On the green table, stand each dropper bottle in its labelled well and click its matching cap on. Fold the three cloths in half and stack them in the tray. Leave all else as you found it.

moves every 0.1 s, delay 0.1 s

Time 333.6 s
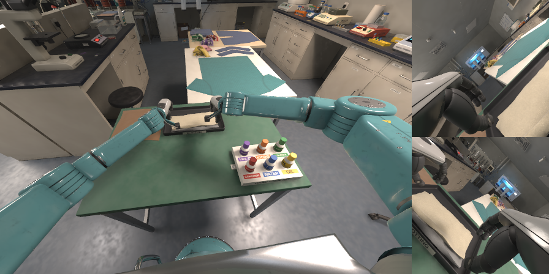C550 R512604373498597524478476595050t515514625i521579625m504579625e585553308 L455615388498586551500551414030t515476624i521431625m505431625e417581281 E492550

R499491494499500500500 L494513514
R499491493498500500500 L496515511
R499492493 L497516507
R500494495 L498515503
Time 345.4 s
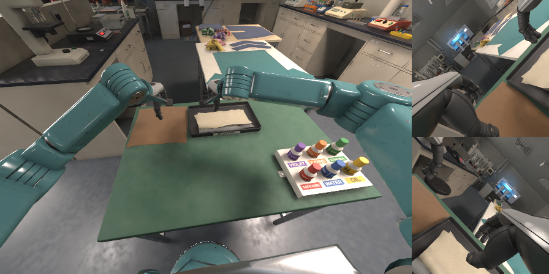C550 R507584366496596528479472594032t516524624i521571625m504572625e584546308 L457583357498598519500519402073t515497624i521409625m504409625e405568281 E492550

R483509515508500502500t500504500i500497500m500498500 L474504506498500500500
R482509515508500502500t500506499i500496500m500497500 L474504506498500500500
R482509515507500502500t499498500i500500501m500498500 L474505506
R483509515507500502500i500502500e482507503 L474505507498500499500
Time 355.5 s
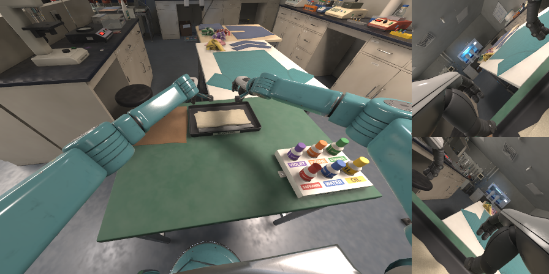C550 R540596398493592539480460590050t515515624i521579625m504579625e596552302 L488596396497592540500540408050t515486624i521421625m504420625e449559293 E492550

R509514503 L508514503e517495499
R505511501 L505511502e512497498
R503508500 L503507501e507498499
L501503500
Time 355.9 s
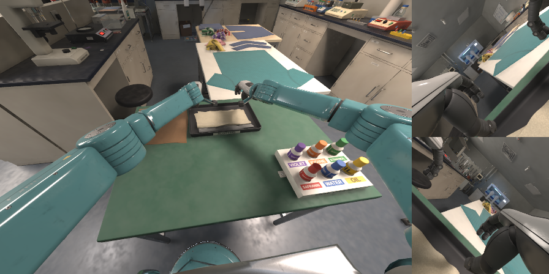C550 R543601398493591540481460589050t515515624i521579625m504579625e596554301 L491601397497591540500540408050t515486624i521421625m504420625e454557293 E492550

hold
hold
hold
R500501501 L500502500
R500503501 L500504500
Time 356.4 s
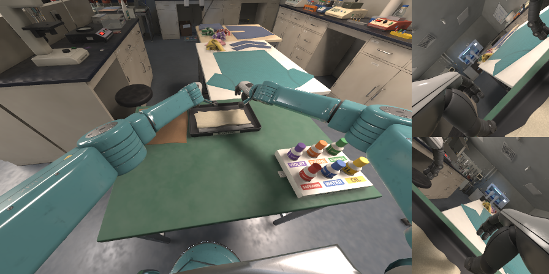C550 R543601399493591540481460589050t515515624i521579625m504579625e596555301 L491601397497592540500540408050t515486624i521421625m504420625e454557293 E492550

R500507502 L501507500
R500510502 L501510501
R501511502 L500511501500501500500
R501511502 L500510501
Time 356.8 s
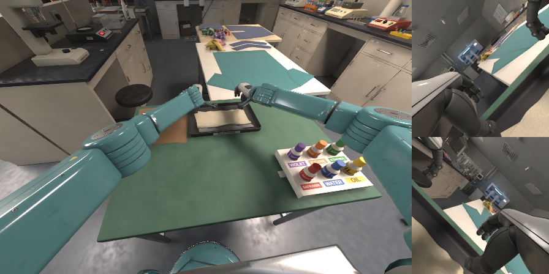C550 R543604399493591540480460589050t515515624i521579625m504579625e595557301 L491605397498592540500540408050t515486624i521421625m504420625e457558292 E492550

R500508502 L500508501
R500505502501499500500 L500505500
R500502501
hold
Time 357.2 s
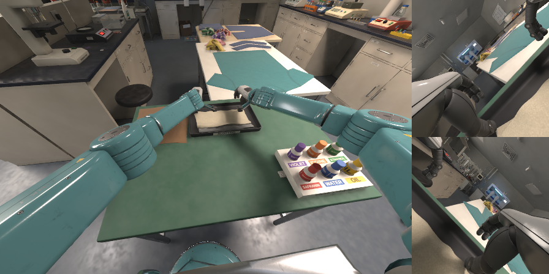C550 R543607400493591541480459589050t515515624i521579625m504579625e594558301 L491607397498591540499540408050t515486624i521421625m504420625e460558291 E492550

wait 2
L500501500
R500501500 L500502500
R500502500 L500503500
R500502500
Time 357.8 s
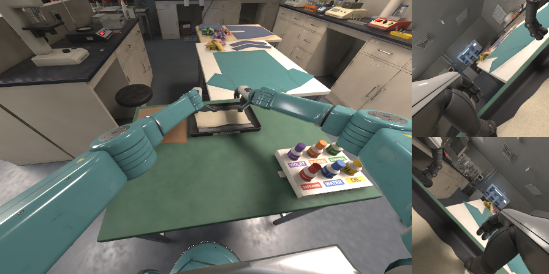C550 R543607400493591541480459589050t515515624i521579625m504579625e594558301 L491608397498591540500540408050t515486624i521421625m504420625e461558291 E492550

R500502500 L500503500
R500503500
Rt500499501 L500504501
R500503501
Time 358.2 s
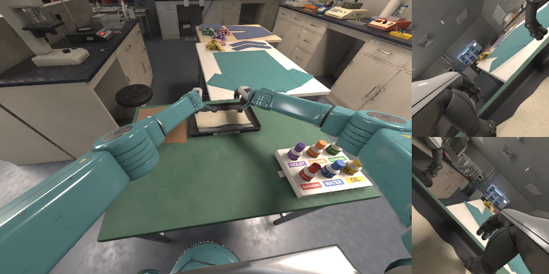C550 R543607400493591541480459589049t515515624i521579625m504579625e594559301 L491608397498592540499540408050t515485624i521421625m504420625e463557291 E492550

L500503501
Rt500498500
Rt500497500
R501504501t501497500 Lt502502501
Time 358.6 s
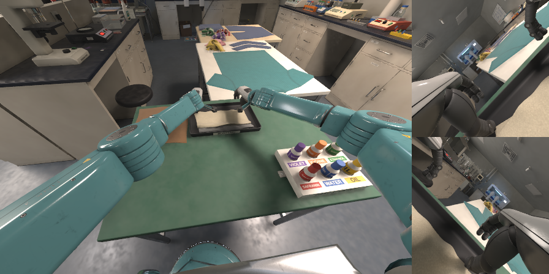C550 R543607400493591540480459589049t515515624i521579625m504579625e594558301 L491608397498592540499540408050t514485624i521421625m504420625e465557291 E492550

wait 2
Rt501497500
Rt501496500
R502503501
R503503500 Lt502503500
R504503500 L499503500
R505503500 Lt503503500
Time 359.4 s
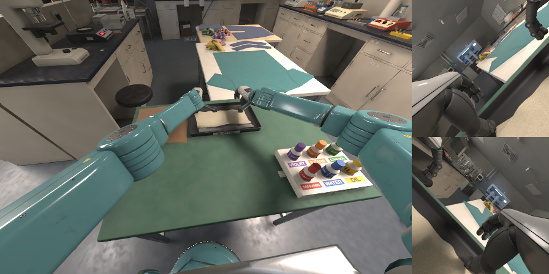C550 R544607400493591540480459589049t517516624i521579625m504579625e594558301 L491608397498592540499540408050t515485625i521421625m504420625e465557290 E492550

R506503501t498495501 L500502500
R507503501 Lt502503500
R508503500t496494500 L501503501
R509503500t495494500
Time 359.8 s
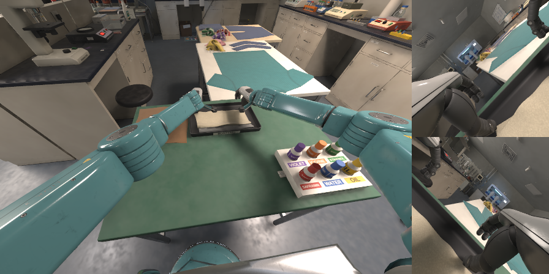C550 R546608400493591540480459589048t519516625i521579625m504579625e595558301 L491608397498592540500540408050t516485624i521421625m504420625e465557290 E492550

R508503501t494493500
R507503501t494493500 L500503500
R507503500t494494500 Lt502503500
Rt494494500
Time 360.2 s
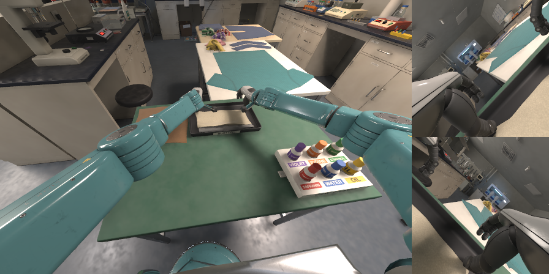C550 R548607400493591541480459589050t517515625i521579625m504579625e596558300 L491608397498592540499540408050t515485624i521421625m504420625e464557291 E492550

R504504501 Lt501503500
Rt495494500
hold
R503504500 Lt501504501
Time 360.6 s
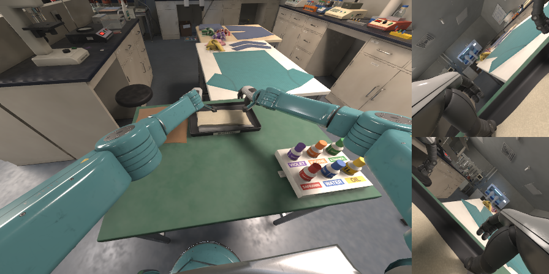C550 R548607400493591541480459589050t515514625i521579625m504579625e597558300 L491608397498592540500540408050t516485624i521421625m504420625e463557291 E492550

hold
hold
R503502501t496494499 L500501500
R503499500 L500497500
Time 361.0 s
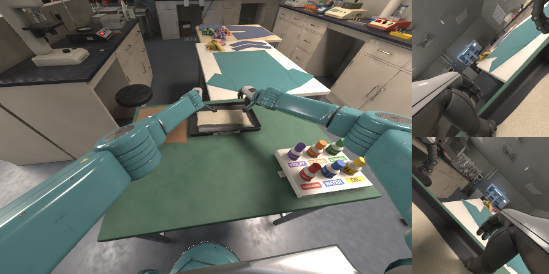C550 R548607400493591541480459589050t515514625i521579625m504579625e597558300 L491608397498592540499540408050t515485625i521421625m504420625e462558291 E492550

R502493500 L500491500
R500486499500500499500t498497500 L500485499t500502500
R498480498t502502500 L499480498501499500500t499498499e479495505
R494478497499500499500t503504500 L495479496e475495505
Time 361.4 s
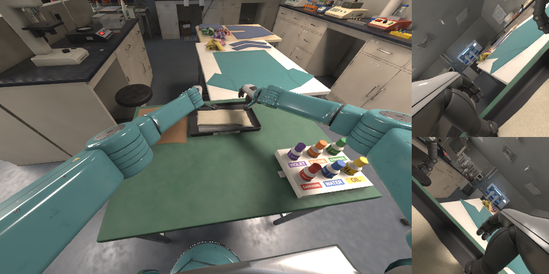C550 R548603400494591540480459589055t511509624i521579625m504579625e598555300 L491603397498591540500540409053t516489625i521421625m504420625e455557293 E492550

R486479493497501499500t504505500 L489480492498500500500e468497505
R477482490496501499500 L483482488495500500500t499499500
R469487487494500499500 L477486483494500500500
R466490485494500498500 L474489481494500500500
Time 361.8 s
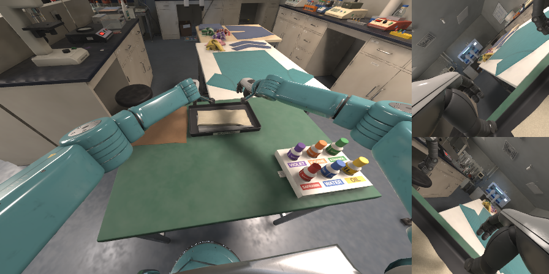C550 R542595396495593537480463591050t515514624i521579625m504579625e596551302 L486595393497593537500537407051t515486624i521421625m504420625e440557294 E492550

R463492483494500498500 L472491480493500500500
R462492483493500499500e480491511 L472491480493500500500
R462493484493500499500e478490511 L471492480493500500500
R462493484494500498500e475492511 L470493481493500500500
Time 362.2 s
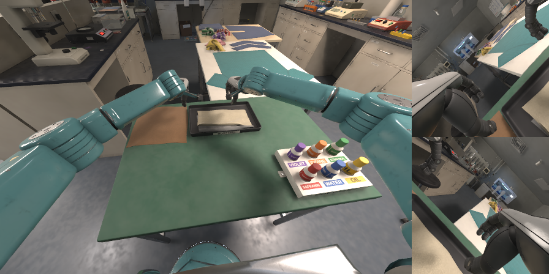C550 R526592389497596527479473594050t515514624i521579625m504579625e588548306 L474591384497596529500529404051t515486624i521421625m504420625e424556293 E492550

R461496485494500499500e473495510 L468496484493500500500
R461499487494500499500 L467498486494500500500
R461502488495501499500 L464501488494500499500e471496489
R460503488495501499500 L463503489494501499500e471496488
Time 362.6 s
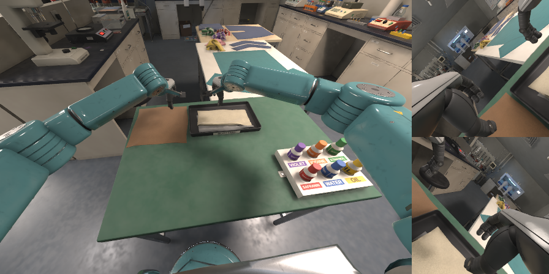C550 R510591383499598519479481596050t515514624i521579625m504579625e576546310 L461590377497598520500520402051t515486624i521421625m504420625e411555289 E492550

R460503488495501500500 L462503490495501500500e473497487
R460504489495501500500 L462504490495501500500e475499487
R460503489495501500500 L462504490495501499500e477498487
R460504488495500499500 L462504490494500499500
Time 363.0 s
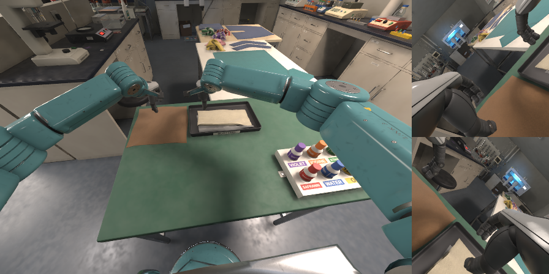C550 R493592378500599512481488597050t515514624i521579625m504579625e561546312 L445591373498599513499513401051t515486624i521421625m504420625e400554283 E492550

R461504489495500499500 L463503490495500500500
R464505490496501500500 L466504491495501500500
R471508491496501500500 L472507493495501499500
R478511493496500500500 L479511495496500499500
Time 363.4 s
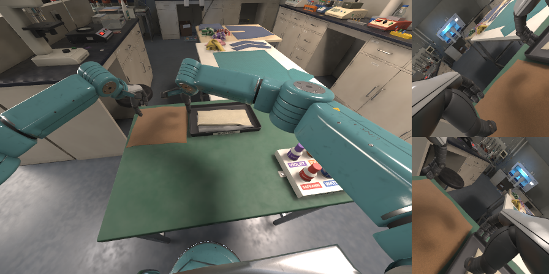C550 R478594373500600505482495598050t515514624i521579625m504579625e545547310 L430593369499600506498506400051t515486624i521421625m504420625e394554278 E492550

R486513497497500500500 L486513496497500500500
R491512498498500500500 L491513498497500500500
R495510499 L495510499
R497507499499500500500 L498507499499500500500
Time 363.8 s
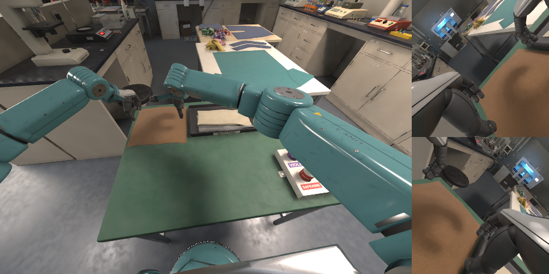C550 R472599371501600501482500598050t515514624i521579625m504579625e539549309 L424598367500600501498501400051t515486624i521421625m504420625e393555277 E492550

hold
R500501500
hold
hold
hold
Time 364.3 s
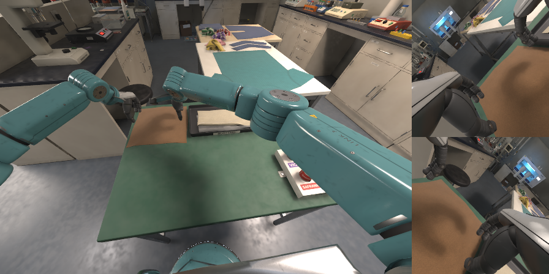C550 R472600371501600500482500598050t515514624i521579625m504579625e539549308 L424599367500600501498501400051t515486624i521421625m504420625e392556277 E492550

R500501500t500497500i500503500m500503500 L500502501t500503500i500497500m500497500
R500502500t500491500i500509500m500509500 L500503501t500509500i500491500m500492500
R500505500t500488500i500512500m500512500 L500506500t500512500i500488500m500489500
R499507500 L500509500m500491500
R499511500 L500512500
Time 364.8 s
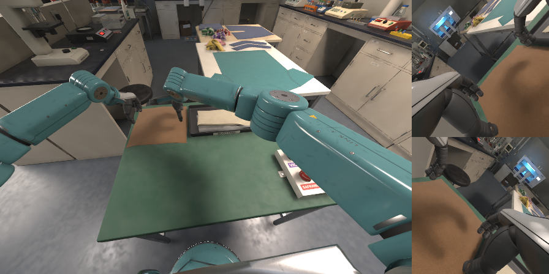C550 R472602371501600500482500598069t515505624i521589625m504589625e538550308 L424601367500600501498501400069t515495624i521411625m504411625e393557277 E492550

R499513499 L500514500499500500500
R499514499 L499515500
R499512500 L500514501
R500511500e499502499 L500512501
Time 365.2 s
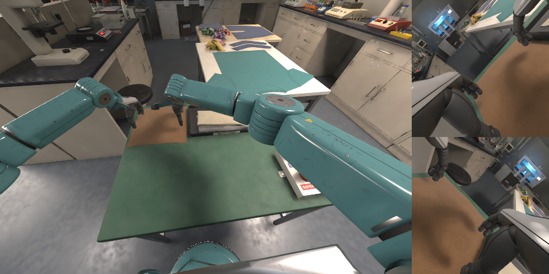C550 R471607371501600500482500598075t515502624i521591625m504592625e537553307 L424607367500600500498500400075t515498624i521408625m504408625e394559276 E492550

R500509500 L500510500
R500506500500500501500 L500507500
R499504499 L500505500
R500502500
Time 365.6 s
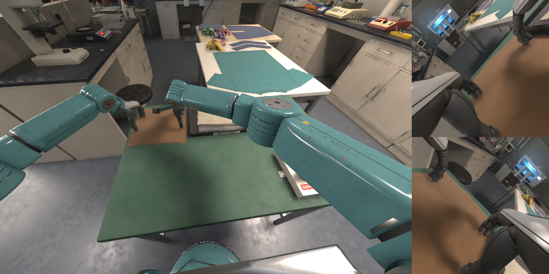C550 R471610371500600500482500598075t515502624i521591625m504592625e537553307 L424610367500600500498500400075t515498624i521408625m504408625e394561276 E492550

hold
hold
hold
R500501500 L500500500
R500502500 L500502500
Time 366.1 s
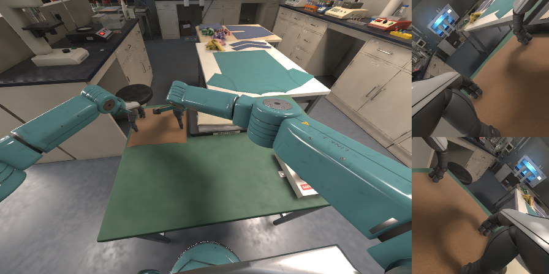C550 R471611371500600500482500598075t515502624i521591625m504592625e537554307 L424611367500600500498500400075t515498624i521408625m504408625e394561276 E492550

R500503500 L500503500
R500503500 L500504500
R500503500 L500503500
R500504500 L500503500
